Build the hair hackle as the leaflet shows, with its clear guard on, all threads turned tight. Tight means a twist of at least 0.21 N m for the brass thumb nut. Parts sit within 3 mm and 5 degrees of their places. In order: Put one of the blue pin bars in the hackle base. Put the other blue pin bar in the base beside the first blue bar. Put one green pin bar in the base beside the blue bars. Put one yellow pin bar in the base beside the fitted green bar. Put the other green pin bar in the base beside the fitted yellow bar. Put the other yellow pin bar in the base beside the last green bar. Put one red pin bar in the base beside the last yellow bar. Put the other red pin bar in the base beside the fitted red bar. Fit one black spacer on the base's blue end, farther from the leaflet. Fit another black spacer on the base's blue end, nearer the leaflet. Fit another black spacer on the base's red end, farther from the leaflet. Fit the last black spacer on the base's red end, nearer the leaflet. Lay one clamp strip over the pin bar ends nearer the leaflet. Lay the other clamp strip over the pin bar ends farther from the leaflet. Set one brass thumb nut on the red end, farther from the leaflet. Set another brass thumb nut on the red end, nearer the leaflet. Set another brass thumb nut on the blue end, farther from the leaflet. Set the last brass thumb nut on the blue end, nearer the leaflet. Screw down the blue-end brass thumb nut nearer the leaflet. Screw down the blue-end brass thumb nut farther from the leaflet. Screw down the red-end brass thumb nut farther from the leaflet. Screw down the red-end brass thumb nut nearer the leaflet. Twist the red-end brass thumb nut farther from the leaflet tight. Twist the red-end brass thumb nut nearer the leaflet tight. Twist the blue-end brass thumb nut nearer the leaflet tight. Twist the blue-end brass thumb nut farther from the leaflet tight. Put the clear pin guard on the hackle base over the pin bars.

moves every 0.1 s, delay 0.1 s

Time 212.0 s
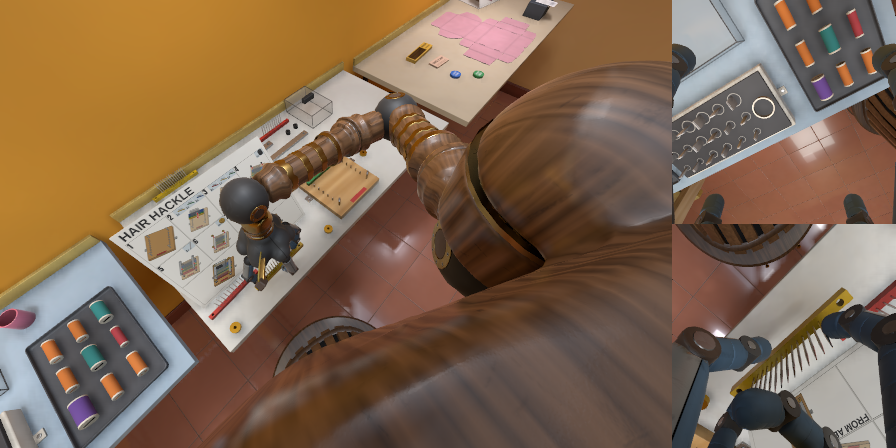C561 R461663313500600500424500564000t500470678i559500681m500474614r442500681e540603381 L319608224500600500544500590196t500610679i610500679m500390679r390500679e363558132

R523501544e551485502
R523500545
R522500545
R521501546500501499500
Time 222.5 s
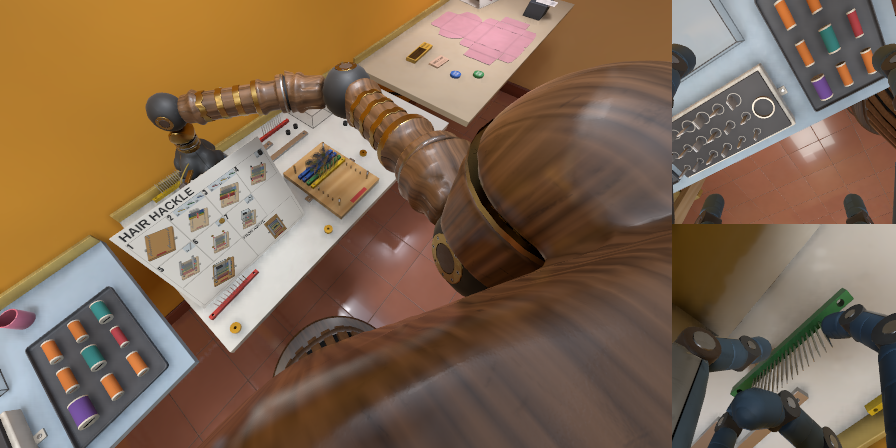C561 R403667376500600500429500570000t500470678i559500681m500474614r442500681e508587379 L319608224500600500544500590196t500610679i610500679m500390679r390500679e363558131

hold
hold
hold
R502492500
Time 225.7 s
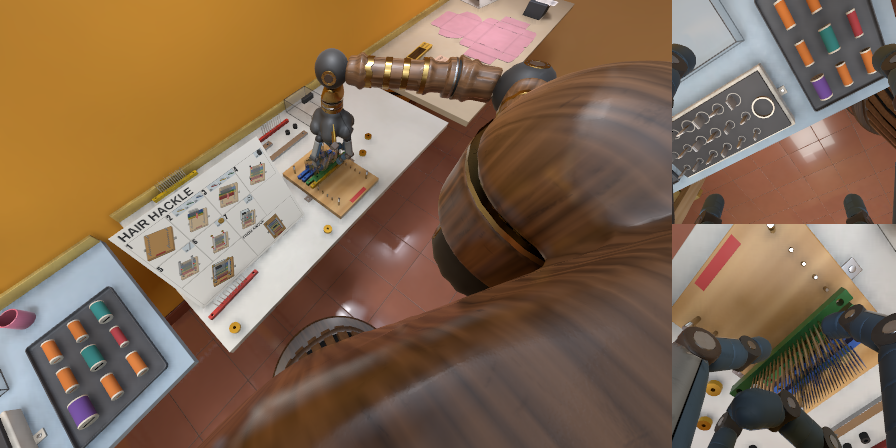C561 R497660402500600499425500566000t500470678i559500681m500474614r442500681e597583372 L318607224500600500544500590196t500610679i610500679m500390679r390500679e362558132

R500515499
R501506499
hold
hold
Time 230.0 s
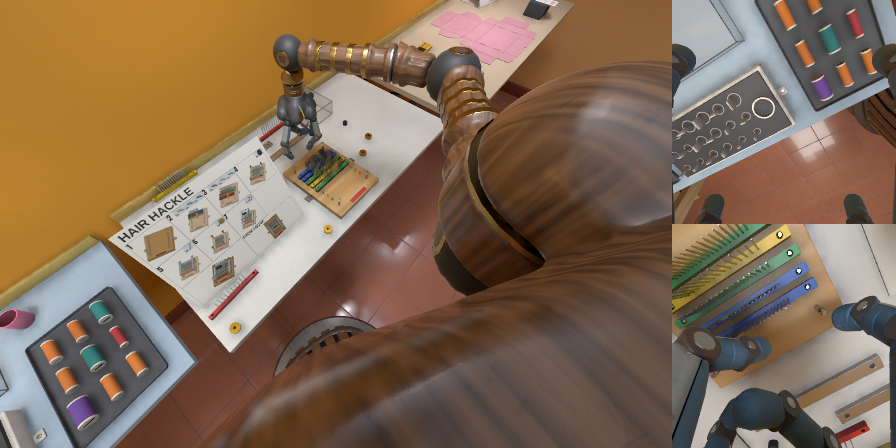C561 R467662420499599490411504545000t500470679i570500679m500474614r430500679e563582385 L319608224500600500544500590196t500610679i610500679m500390679r390500679e362558131

R459503501502505508500
R459502501503505508500
R460503501503505508500
R460503500503505508500e479508499
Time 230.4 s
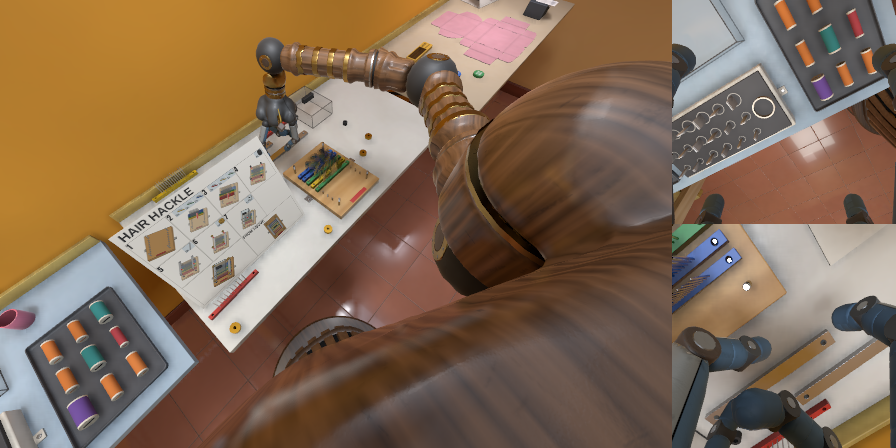C561 R448664421488599493415493552000t500470679i570500679m500474614r430500679e553586385 L319608224500600500544500590196t500610679i610500679m500390679r390500679e363558131

R460503494504504507500e477504500
R460502489505503506500
R461501486506502505500
R461501484506502504500
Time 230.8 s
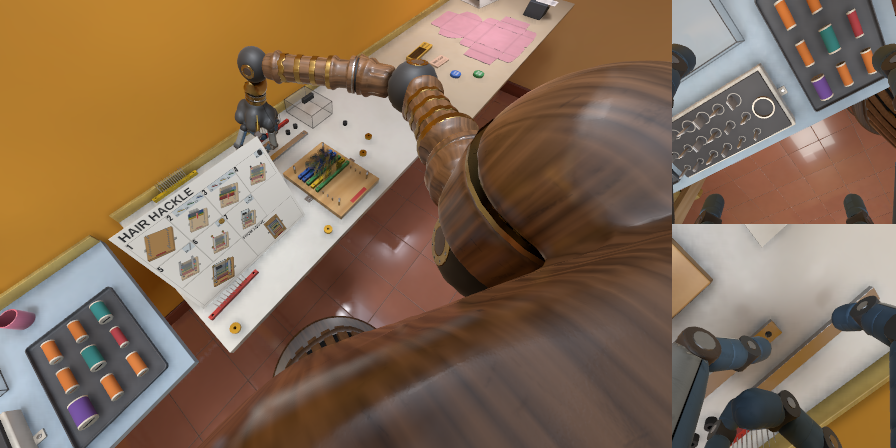C561 R429665419478598499419483557000t500470679i570500679m500474614r430500679e543589385 L319608224500600500544500590196t500610679i610500679m500390679r390500679e363558131

R461501483505502504500e474504497
R461502483505502505500e474502497
R461501483506502505500e472500497
R461501483506502504500
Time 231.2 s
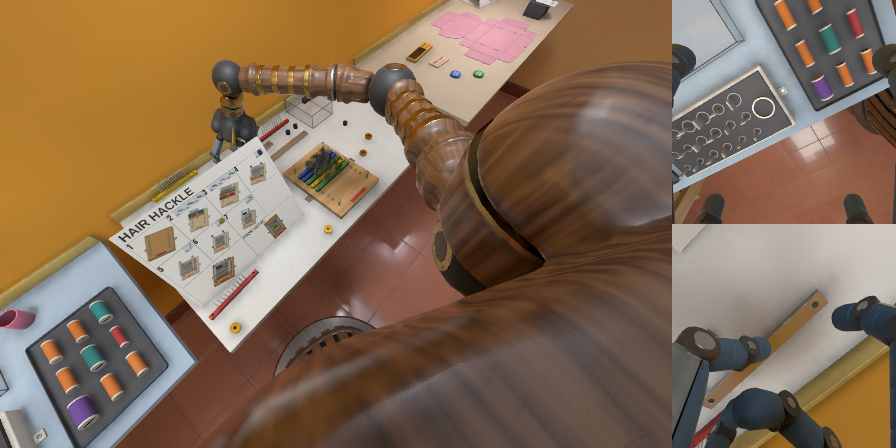C561 R411666413473596507422474557000t500470679i570500679m500474614r430500679e532590384 L319608224500600500544500590196t500610679i610500679m500390679r390500679e363558131

R461501483506503504500
R461501483505503504500
R461501484505502504500e467502491
R461501484506502504500e466500490
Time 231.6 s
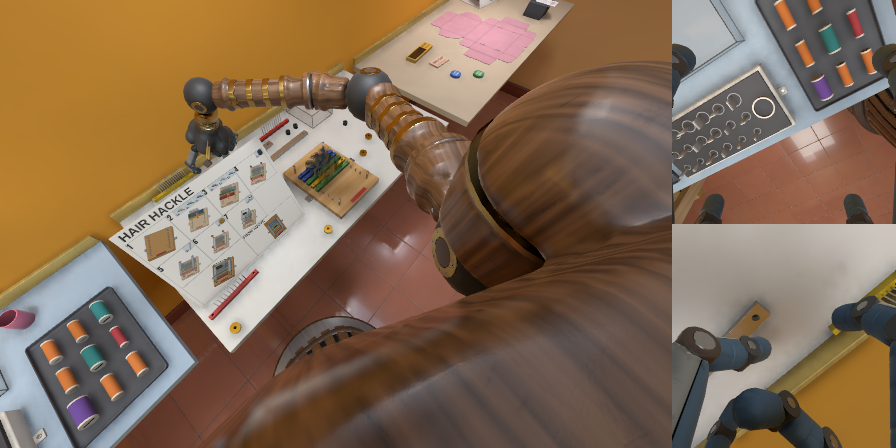C561 R392667405468593516426465558000t500470679i570500679m500474614r430500679e518591381 L319607224500600500544500590196t500610679i610500679m500390679r390500679e363558131

R461501484506502504500e465501488
R462501484506503504500e464502486
R461501483506503504500e464504483
R461502483506502504500e464502482
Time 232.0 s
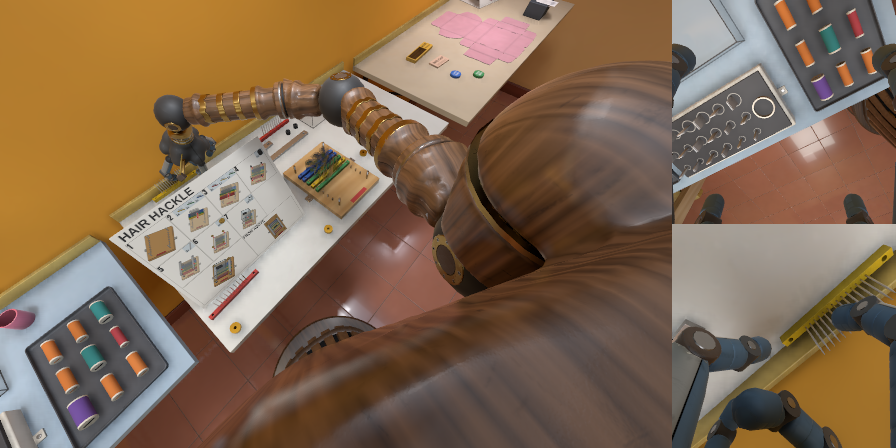C561 R374668399464590525430457557000t500470679i570500679m500474614r430500679e503591376 L319607224500600500544500590196t500610679i610500679m500390679r390500679e363558131

R464501487505502504500
R468500490504502504500
R477500494503502503500
R487499498
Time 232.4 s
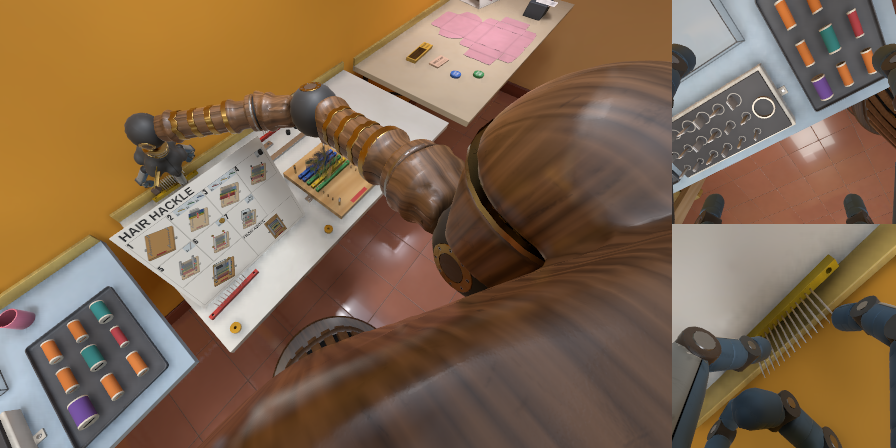C561 R357669393461586532435449556000t500470679i570500679m500474614r430500679e489592369 L319607224500600500544500590196t500610679i610500679m500390679r390500679e363558131

R495498501501500501500
R500499501501500501500
hold
hold
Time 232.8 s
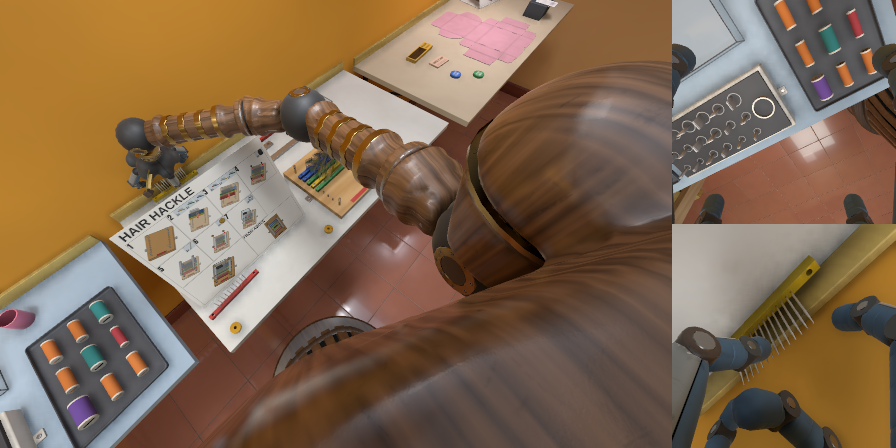C561 R353669393460585534436447556000t500470679i570500679m500474614r430500679e485592366 L319607224500600500544500590196t500610679i610500679m500390679r390500679e363558131

R501504500
R501509500
R502513500e495505495
R502515499e496504495
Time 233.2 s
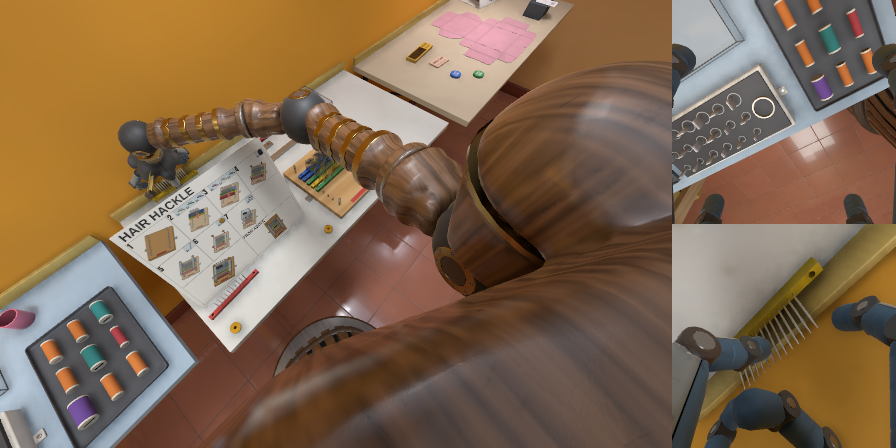C561 R353671393460585535436447556000t500470679i570500679m500474614r430500679e485593366 L319607224500600500544500590196t500610679i610500679m500390679r390500679e363558131

R502513499e496505495
R502509500e496506495
hold
R501499499
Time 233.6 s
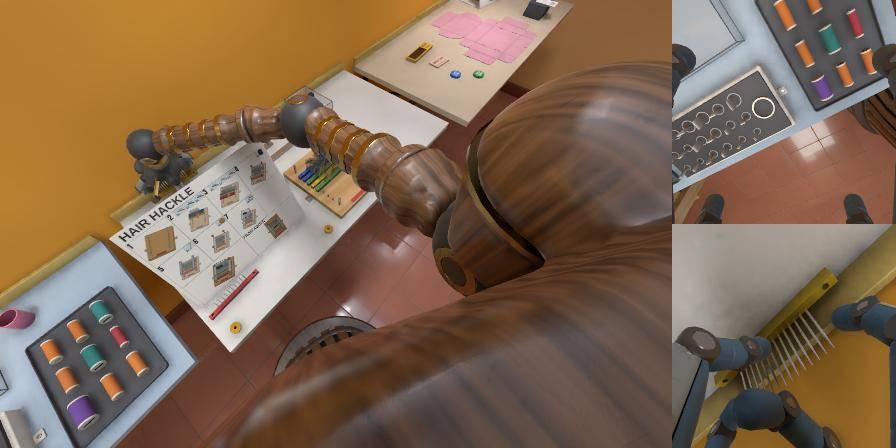C561 R353677393460585535436447556000t500470679i570500679m500474614r430500679e484595365 L319607224500600500544500590196t500610679i610500679m500390679r390500679e363558131

hold
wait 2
Ri487500500r513500500
Rr512500500
Ri488500500r512500500
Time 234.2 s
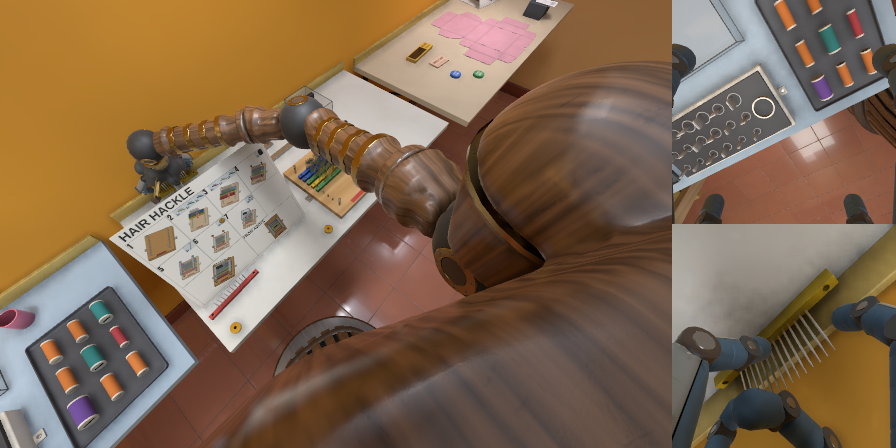C561 R353677393460585535436447556000t500470679i568500680m500474614r432500679e484596365 L319607224500600500544500590196t500610679i610500679m500390679r390500679e363558131

Ri488500500r511500500
Ri488500500r511500500
Rr511500500
Rr512500499
hold
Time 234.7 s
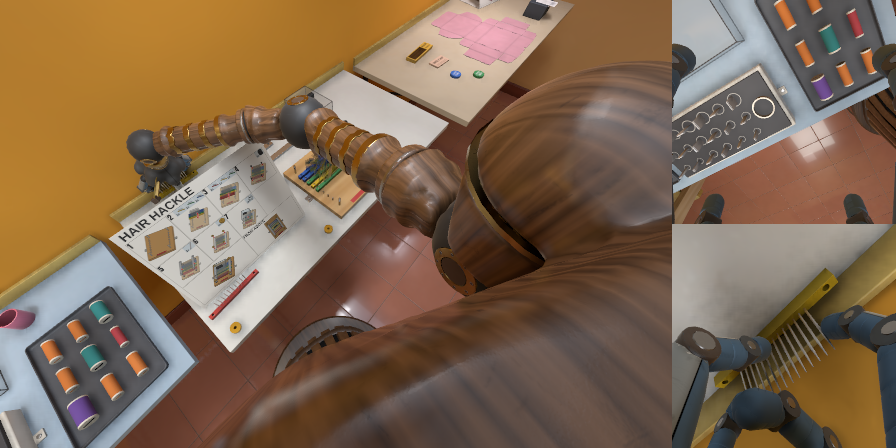C561 R353677393460585535436447556000t500470678i559500681m500474614r441500681e484595365 L319607224500600500544500590196t500610679i610500679m500390679r390500679e363558131

Ri489500498
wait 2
R501496500
R501492500
R502486500
R502482499
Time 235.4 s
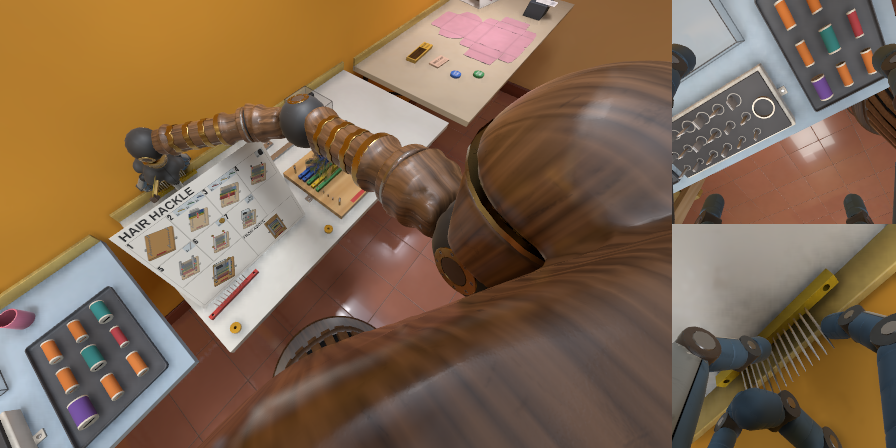C561 R353675393460585535436447556000t500470678i559500681m500474614r441500681e484595365 L319607224500600500544500590196t500610679i610500679m500390679r390500679e363558131

R502479499
R502479499
R502483500
R501488500
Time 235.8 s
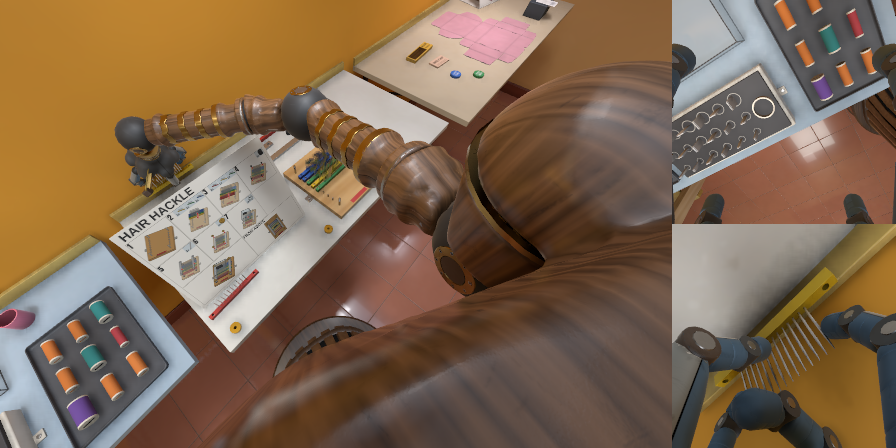C561 R353667393460585535436447556000t500470678i559500681m500474614r441500681e486592367 L319607224500600500544500590196t500610679i610500679m500390679r390500679e363558131

R501494500
hold
hold
R508498502500499500500e503496503
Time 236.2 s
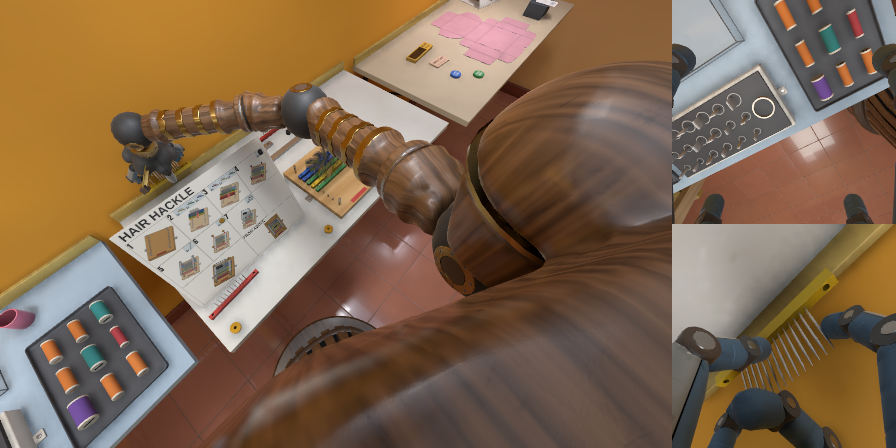C561 R353665393460585535436447556000t500470678i559500681m500474614r441500681e486590367 L319607224500600500544500590196t500610679i610500679m500390679r390500679e363558131

R516498505
R525498510499499500500
R533499512498498500500
R538499515498498500500e534502516
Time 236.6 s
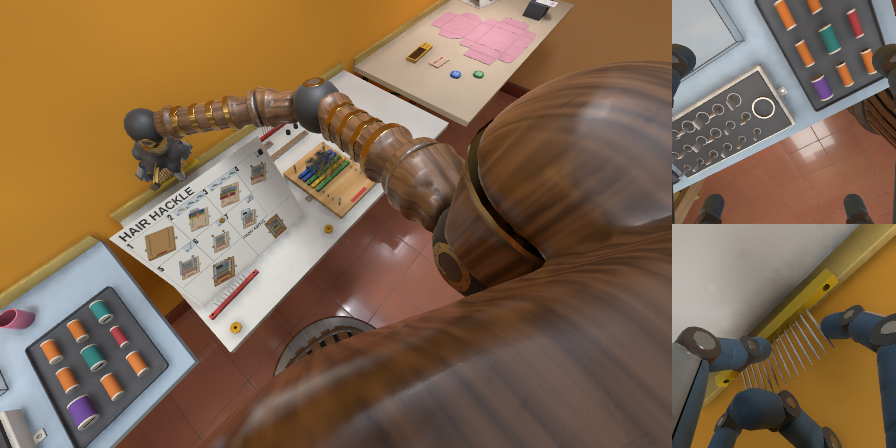C561 R361664396459585533435448555000t500470678i559500681m500474614r441500681e492590371 L319607224500600500544500590196t500610679i610500679m500390679r390500679e363558131

R540499516498498499500e535500515
R541498516498498499500e536501514
R541499515498498499500e537502512
R541499516498498499500e537501510
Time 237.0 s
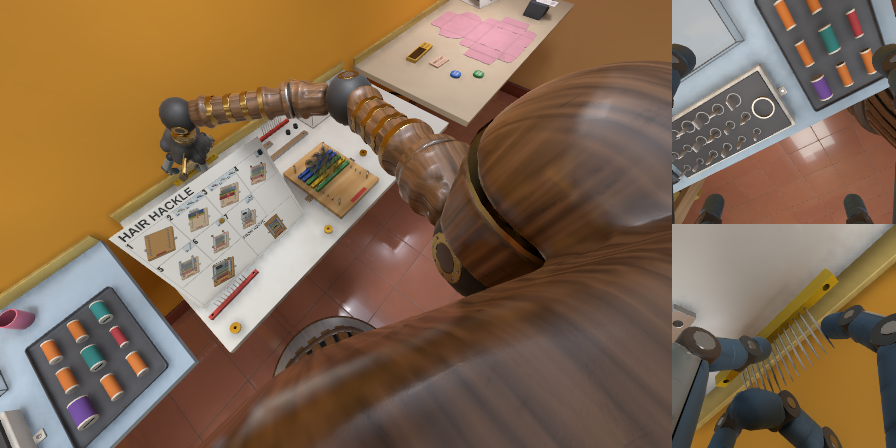C561 R378664403459586530433449554000t500470678i559500681m500474614r441500681e509591379 L319607224500600500544500590196t500610679i610500679m500390679r390500679e363558131

R541499516498498499500e536499509
R541499516498498499500e536500507
R541498516498498500500e535500506
R541498516498498500500e536501504
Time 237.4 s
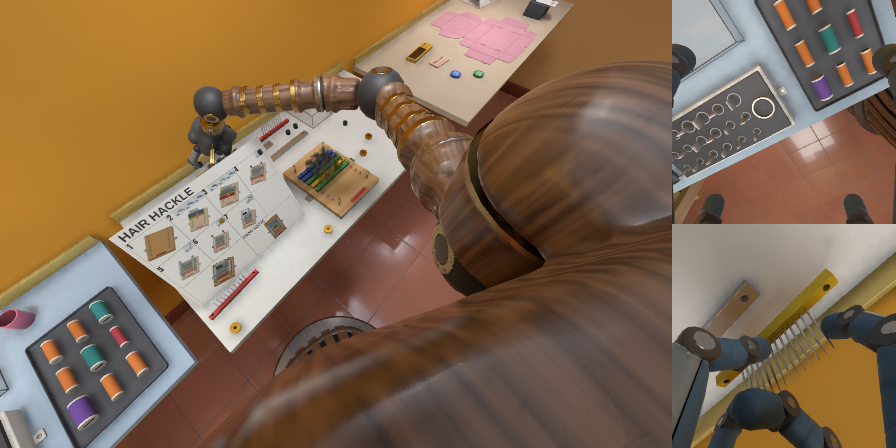C561 R396664410459587526431451553000t500470678i559500681m500474614r441500681e527591383 L319607224500600500544500590196t500610679i610500679m500390679r390500679e363558131

R542499516498498499500e534500503
R541499516498498499500e532498502
R541499516498498499500e533499500
R541498516498498499500e532499499
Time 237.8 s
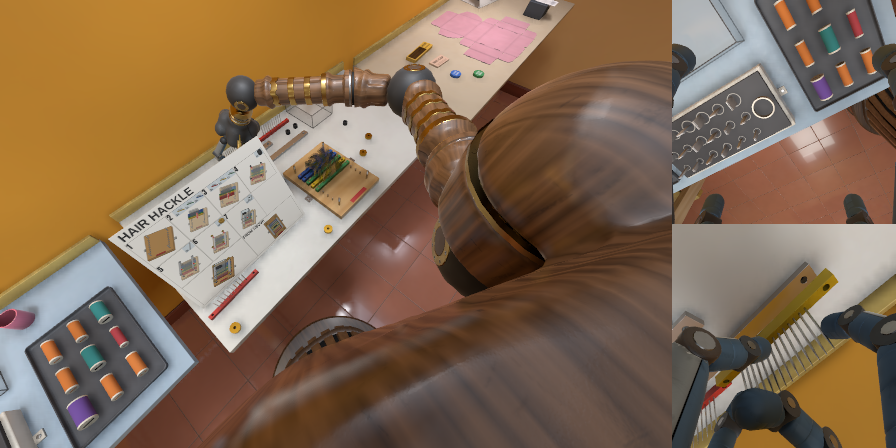C561 R414664417459588523429453552000t500470678i559500681m500474614r441500681e544591384 L319607224500600500544500590196t500610679i610500679m500390679r390500679e363558131

R541498514498498499500e532498498
R542496510498498499500e533496497
R543493506498498499500e534495496
R543490503498498499500e534494495
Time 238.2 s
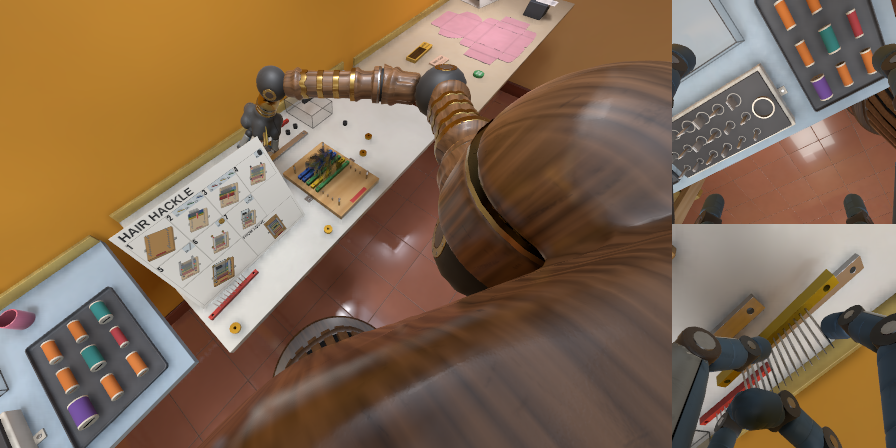C561 R432663422459589519427455551000t500470678i559500681m500474614r441500681e560590383 L319608224500600500544500590196t500610679i610500679m500390679r390500679e363558131

R542489499498498499500e534493494
R542488497498499499500e533492493
R542488497498499499500
R542487497498498499500
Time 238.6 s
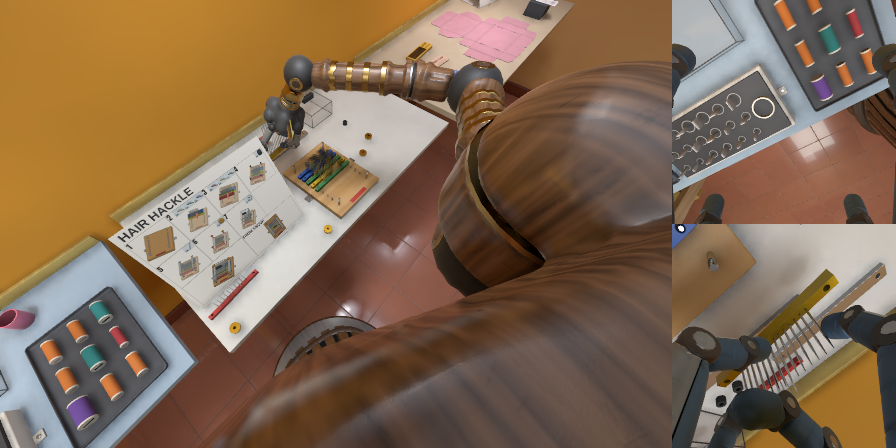C561 R451658422459590516425457550000t500470678i559500681m500474614r441500681e577587380 L319607224500600500544500590196t500610679i610500679m500390679r390500679e362558131

R543488497498498499500
R543488497498499498500e531491488
R542487496497499498500e529488488
R541487496497498499500e528489487
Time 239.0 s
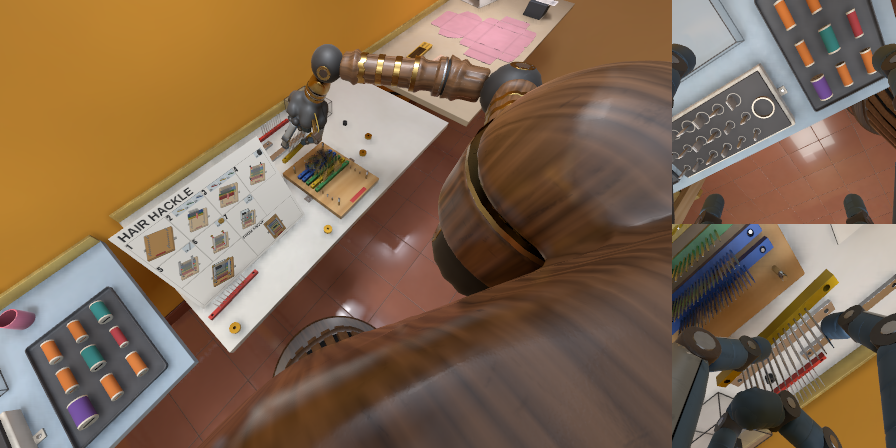C561 R469653420461591513423460550000t500470678i559500681m500474614r441500681e593584374 L319607224500600500544500590196t500610679i610500679m500390679r390500679e362558131

R542488496e528491485
R542490494
R541492490500502500500
R539497482502505501500
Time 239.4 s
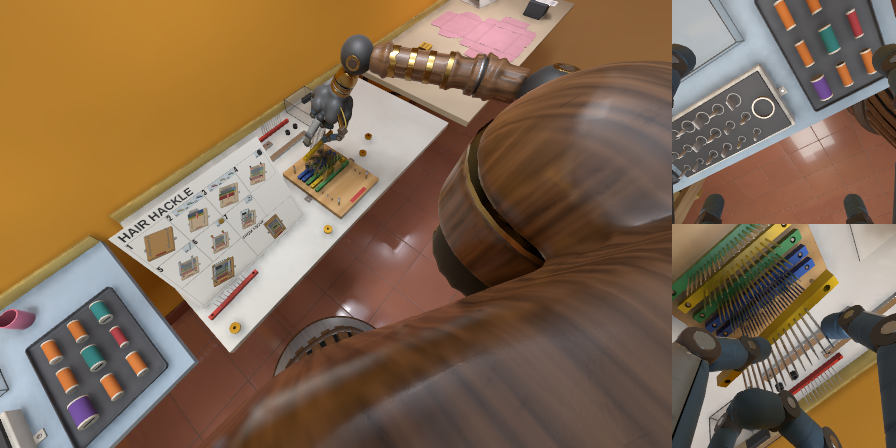C561 R487649418461591511423461550000t500470678i559500681m500474614r441500681e607580366 L319608224500600500544500590196t500610679i610500679m500390679r390500679e362558131

R537502476504507503500e538507465
R534506472506509504500e539511459
R531509470507510504500
R520518470506508503500
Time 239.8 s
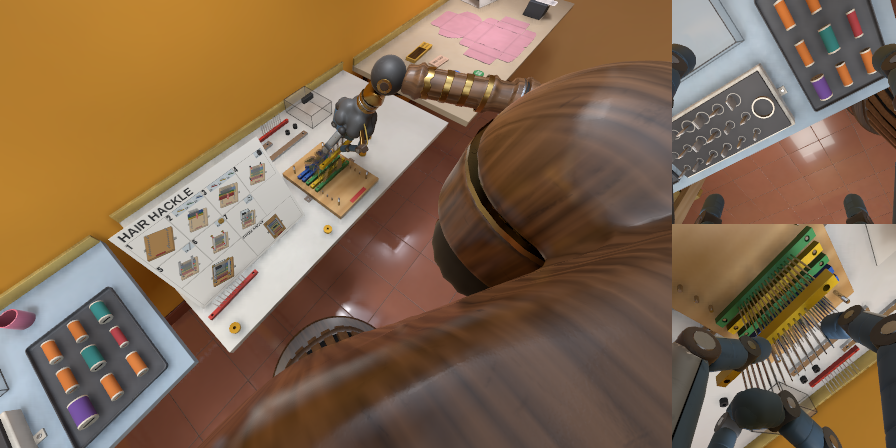C561 R503650408459588523431453555000t500470678i559500681m500474614r441500681e625584350 L318607224500600500544500590196t500610679i610500679m500390679r390500679e362558131

R507527474506506501500
R494529482505504499500
R487527489
R489521494501500499500
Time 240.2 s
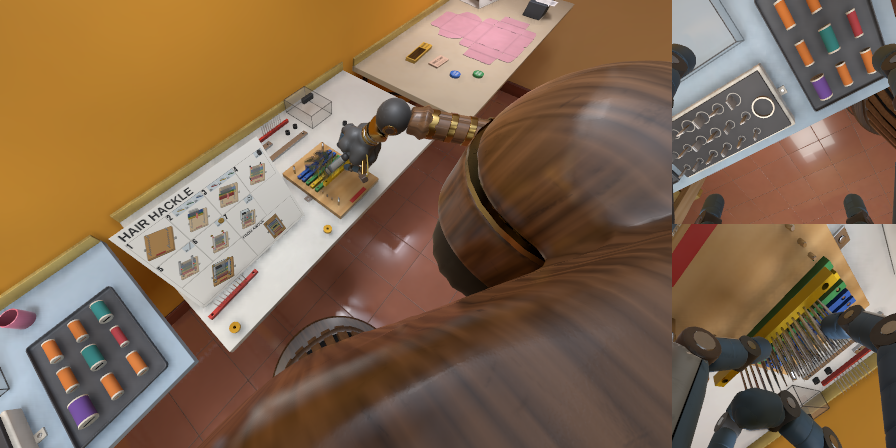C561 R504662399460585534436447556000t500470678i559500681m500474614r441500681e630596338 L318608225500600500544500590196t500610679i610500679m500390679r390500679e361558132

R495513497
R500505498
hold
R501499499
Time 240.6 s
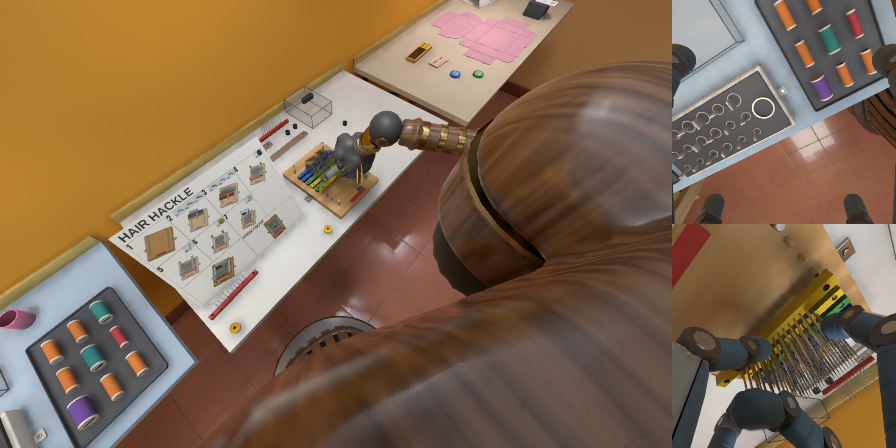C561 R502667397460585534436447556000t500470678i559500681m500474614r441500681e628602338 L318608224500600500544500590196t500610679i610500679m500390679r390500679e362558132

hold
hold
hold
R501501499500500499500e497496506
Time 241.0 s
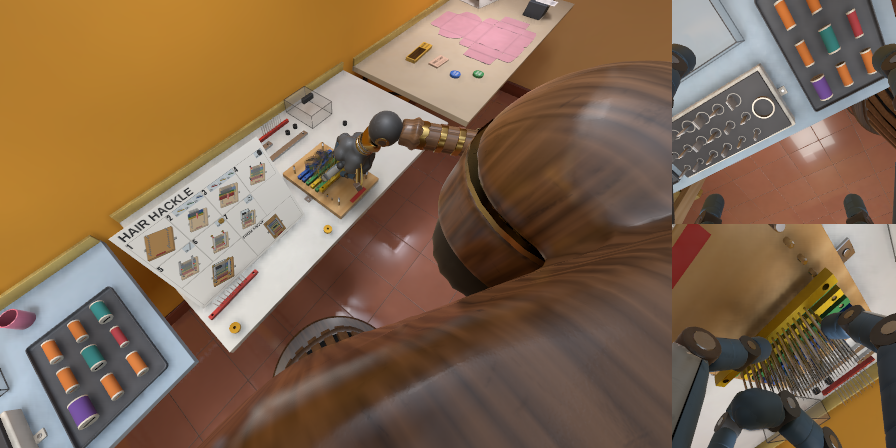C561 R502667397460585534436448556000t500470678i559500681m500474614r441500681e628602338 L318608224500600500544500590196t500610679i610500679m500390679r390500679e362558132

R500503499499500498500
R500505500
R500507500
R501508499
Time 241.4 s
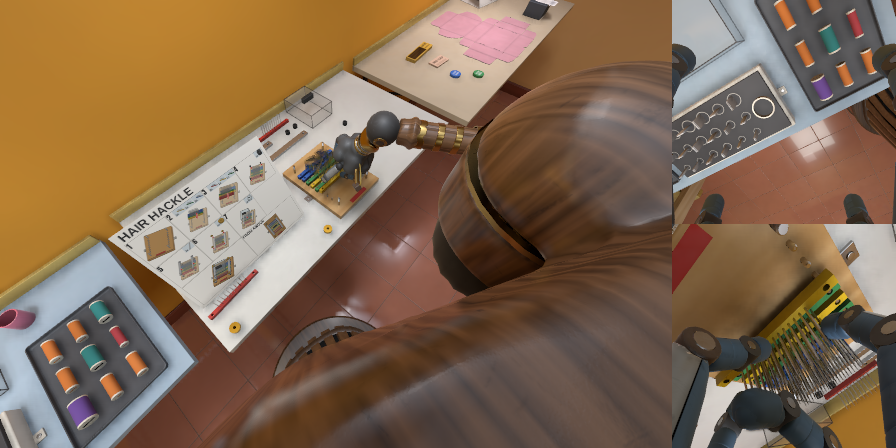C561 R502668397462586533435449557000t500470678i559500681m500474614r441500681e627601340 L318607224500600500544500590196t500610679i610500679m500390679r390500679e362558132

R501507499
R501504500
hold
hold
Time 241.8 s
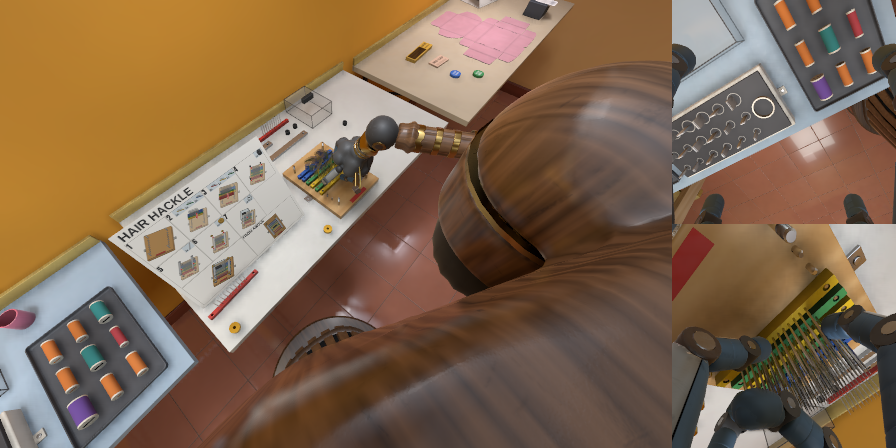C561 R502671397462586533435449557000t500470678i559500681m500474614r441500681e627603340 L318607224500600500544500590196t500610679i610500679m500390679r390500679e362558132

Ri512500500r487500500
Ri514500500r486500500
Ri516500501r484500501
Ri509500499r491500499
Ri501500498r499500498
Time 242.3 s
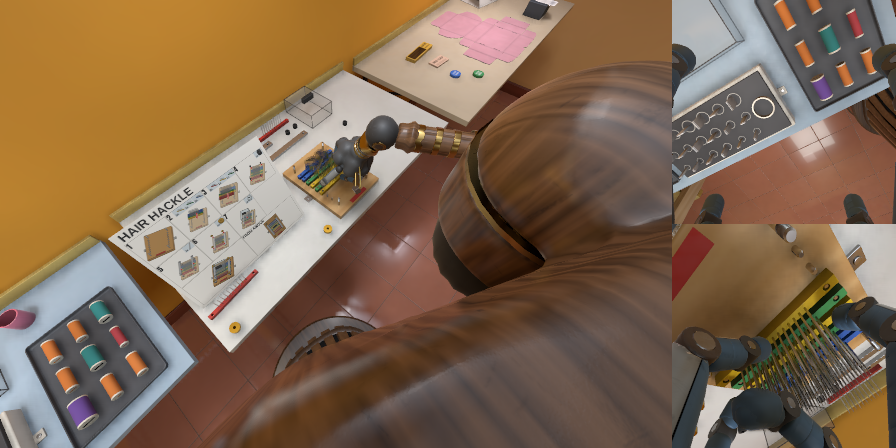C561 R502671397462586533435449557000t500470678i572500682m500474614r427500682e627603340 L318607224500600500544500590196t500610679i610500679m500390679r390500679e362558132

Rr502500498
Ri497500498r504500498
Ri498500499
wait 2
R501493500
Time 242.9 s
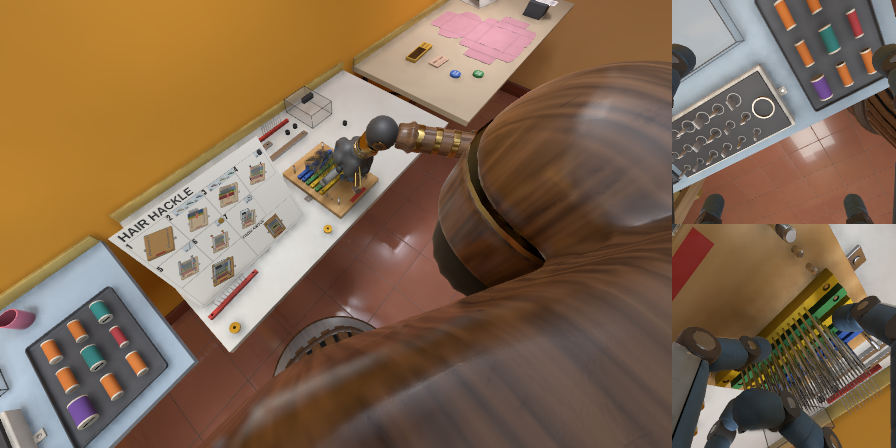C561 R502671397462586533435449557000t500470679i570500679m500474614r430500679e627603340 L318607224500600500544500590196t500610679i610500679m500390679r390500679e362558132

R500484500
R497474504
R492469509
R481471519499500499500e481480532
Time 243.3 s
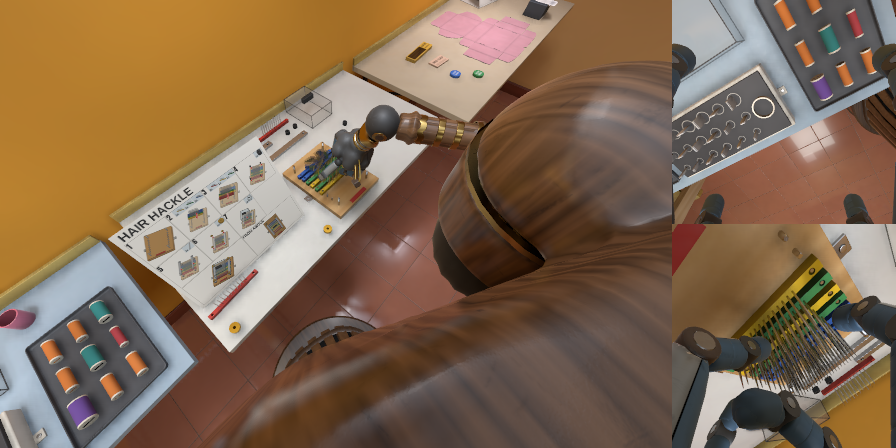C561 R500663399462586534435449556000t500470679i570500679m500474614r430500679e626600342 L318607224500600500544500590196t500610679i610500679m500390679r390500679e362558132

R471478529e470483540
R465488535499499499500e463490540
R465496536499499499500e459495537
R465499536500500499500e459496533
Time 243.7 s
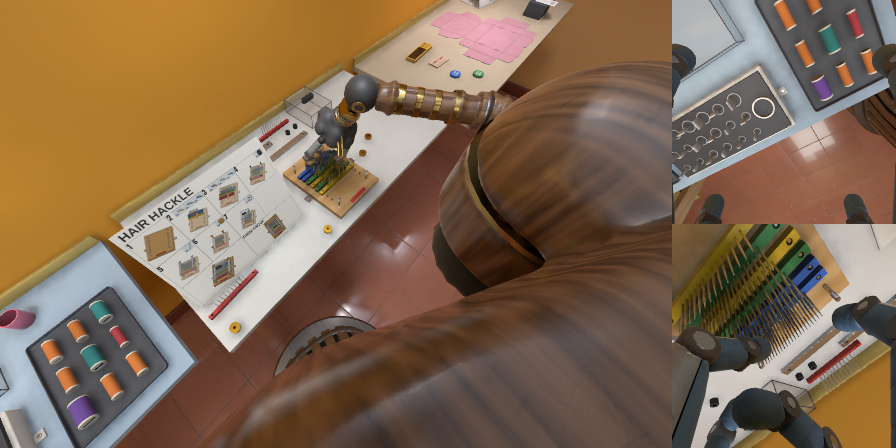C561 R487655412463588531433452557000t500470679i570500679m500474614r430500679e615593357 L318608224500600500544500590196t500610679i610500679m500390679r390500679e362558132

R465499537500500499500e459496530
R465499537e457495528
R464499537500500499500
R464499537499500499500
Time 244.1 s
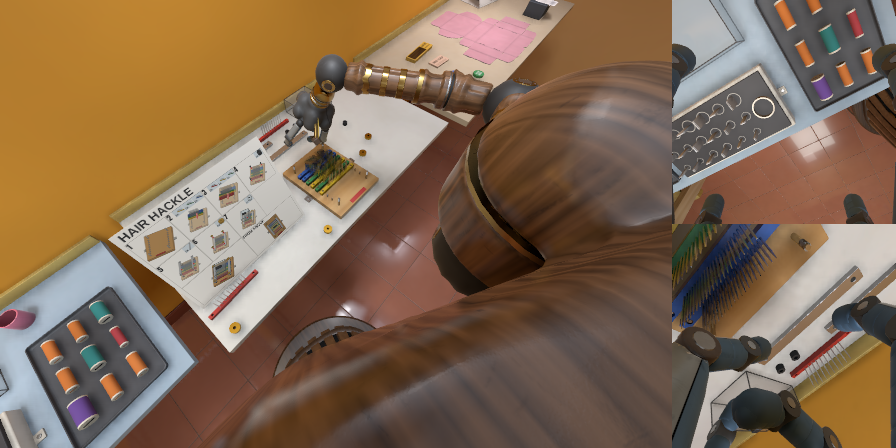C561 R471655429465589530432454558000t500470679i570500679m500474614r430500679e596590371 L318607224500600500544500590196t500610679i610500679m500390679r390500679e362558131

R465500537499499499500e453494521
R465500537e452492519
R465499537501500499500
R465499537500500499500
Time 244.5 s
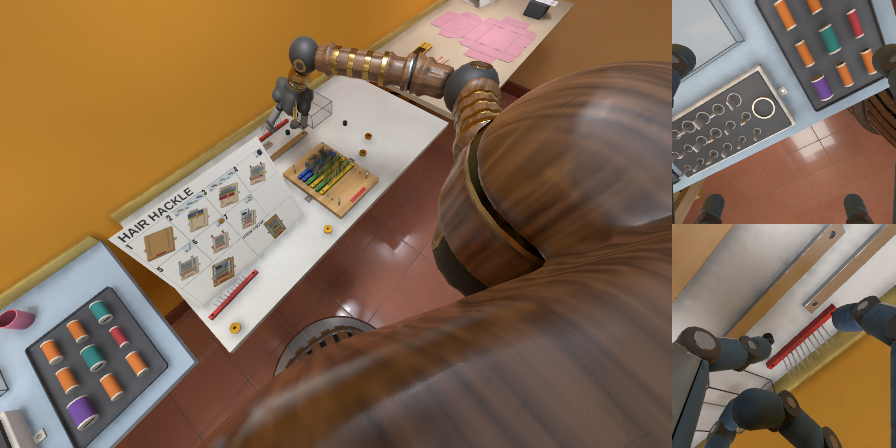C561 R454655445466590527431457558000t500470679i570500679m500474614r430500679e575587381 L319607224500600500544500590196t500610679i610500679m500390679r390500679e362558131

R466501537500500499500
R468509535500500499500e444498507
R471518532e445502503
R480525523e457510499
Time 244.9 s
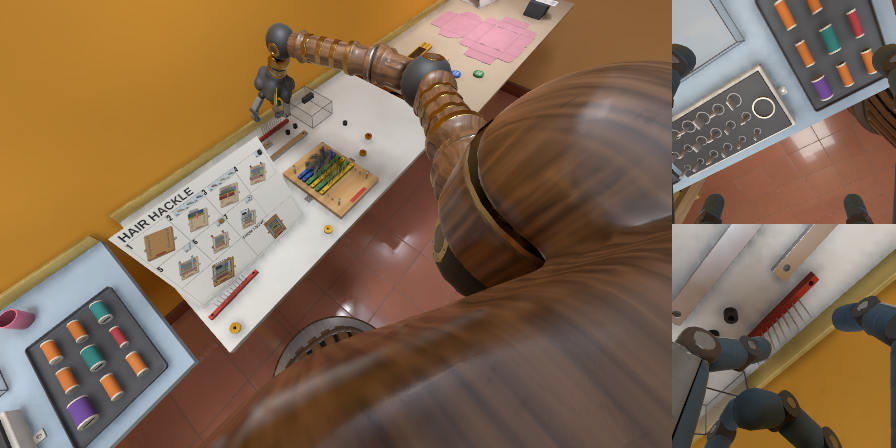C561 R438658461468592525429460558000t500470679i570500679m500474614r430500679e551585385 L319607224500600500544500590196t500610679i610500679m500390679r390500679e363558131

R490530513501500500500e472515495
R499525506e484513496
R503516502e493507498
R503508500e495505499
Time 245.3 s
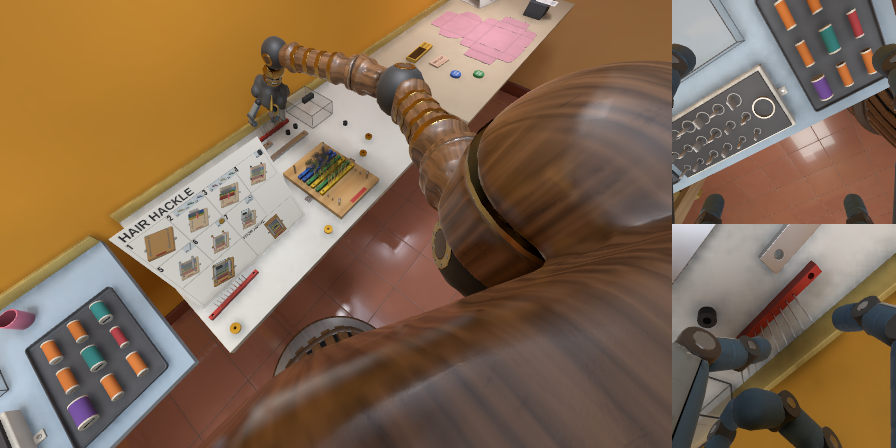C561 R433669466468592525429460558000t500470679i570500679m500474614r430500679e538590384 L319608224500600500544500590196t500610679i610500679m500390679r390500679e363558131

hold
R501500499501500500500
hold
hold
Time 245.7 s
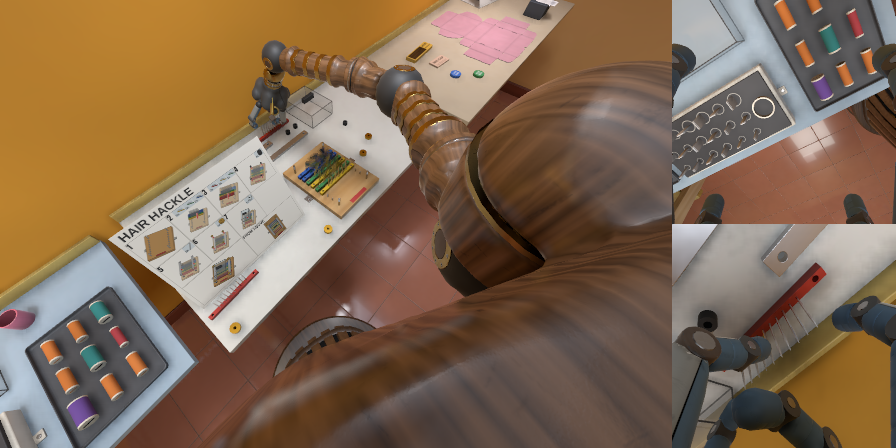C561 R433670466468591526429459558000t500470679i570500679m500474614r430500679e538591384 L319607224500600500544500590196t500610679i610500679m500390679r390500679e363558131

R503504500
R503510500
R503514499
R503516499
